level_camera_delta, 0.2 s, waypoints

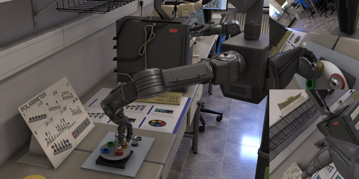R 311 400 1892, -89 15 -42, -42 6 91, 81, tips 13 -10 103, 18 89 104, 3 90 105, -11 90 102, -24 88 86. L -46 778 1401, -12 98 -16, -61 -20 -76, 31, tips 13 -18 105, 20 -61 105, 5 -61 105, -8 -34 53, -18 -33 49. Base. Camera 871, 0 36 93, 100 0 0

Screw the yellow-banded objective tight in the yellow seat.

R500500500500500500500 L501500500501430500501t500500500i500500500m500500500r500500502l500500501 B500500500
